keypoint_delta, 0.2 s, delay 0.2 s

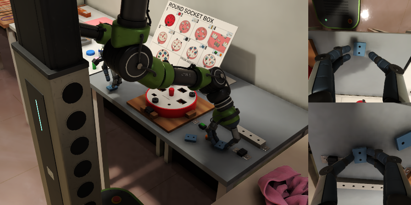R 238 815 994, -2 100 2, -80 -3 59, 28, tips 0 -21 145, 12 24 146, -12 24 146. L -176 795 1383, 1 100 -2, -60 2 80, 43, tips 0 31 145, 12 -29 147, -12 -29 147. Base. Camera 836, 0 55 84, 100 -1 0

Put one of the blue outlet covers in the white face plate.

R500496500489500509512500492t500510498i500491498m500491498 L500500500503500496497500504t500500500i500500500m500500500
